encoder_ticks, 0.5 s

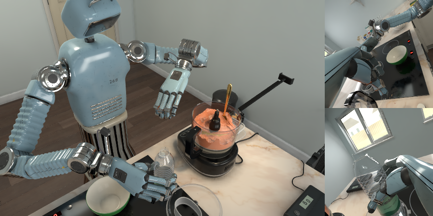R joints 28 47 -19 115 56 -37 72, 564 -54 1114, -1 91 -42, 100 4 5, 58, tips 16 48 128, 25 122 127, 7 123 128, -11 123 122, -28 118 106. L joints 37 71 -4 133 102 -72 -3, 372 112 1160, 0 0 -100, -41 91 0, 40, tips 16 -61 127, 25 -118 127, 6 -118 128, -11 -119 122, -28 -121 106. Torso joints 449. Camera 932 -358 1712, -62 50 -60, 63 78 0
2372,2583,1827,3352,2680,1626,2863,58,16,48,128,25,122,127,7,123,128,-11,123,122,-28,118,106,2468,2856,2000,3556,3212,1228,2011,40,16,-61,127,25,-118,127,6,-118,128,-11,-119,122,-28,-121,106,449

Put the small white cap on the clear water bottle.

2373,2583,1828,3353,2677,1624,2865,44,16,59,128,24,111,126,7,116,127,-11,121,122,-28,118,106,2269,2788,1911,3600,3020,1337,1923,40,16,-61,127,25,-118,127,6,-118,128,-11,-119,122,-27,-121,106,449
